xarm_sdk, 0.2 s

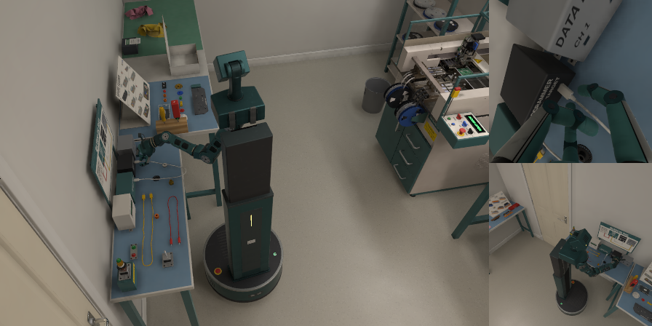R 395 486 906, 8 54 -84, -12 -83 -55, 33, tips 0 30 107, 19 11 153, -19 11 153. Base. Camera -1234 347 2606, 63 -19 -75, -30 -95 -1
arm.set_servo_cartesian([394.6, 485.7, 906.4, -146.8, -0.1, -8.0])
arm.set_gripper_position(189)
arm.move_thumb(0.0, 29.8, 106.5)
arm.move_index(19.2, 11.1, 152.8)
arm.move_middle(-19.2, 11.1, 152.6)
base.move(0.0, 0.0, 0.0)

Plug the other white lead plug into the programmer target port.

arm.set_servo_cartesian([394.3, 482.9, 906.3, -146.9, 0.0, -7.9])
arm.set_gripper_position(187)
arm.move_thumb(0.0, 29.7, 106.6)
arm.move_index(19.1, 11.0, 152.8)
arm.move_middle(-19.1, 11.0, 152.6)
